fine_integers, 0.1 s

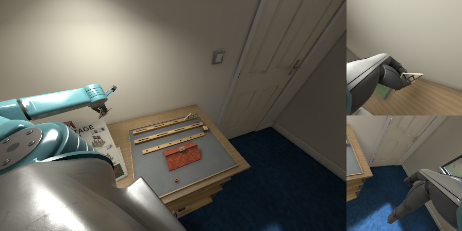R 429 -200 308, 0 0 -100, 100 0 0, 96, tips 15 -12 123, 21 106 124, 4 106 125. L 220 699 197, 28 19 -94, 40 -91 -7, 1, tips 15 -39 124, 21 -55 125, 4 -55 125. Base. Head 43 41. Camera 108 57 619, 55 51 -66, 68 -73 0
42860,-19991,30822,-22210,-22208,-2,9600,1501,-1202,12307,2122,10563,12425,403,10632,12533,22021,69890,19668,-29072,-5965,-4761,122,1508,-3871,12410,2056,-5511,12511,350,-5474,12515,0,0,0,7513,7225

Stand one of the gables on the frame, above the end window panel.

42859,-19976,30845,-22217,-22212,-1,9600,1500,-1198,12309,2123,10560,12426,403,10630,12534,17400,72794,20268,-28482,-7526,-4536,0,1613,-5117,11976,2015,-4729,12225,412,-5095,12329,-22,10,0,7492,7223
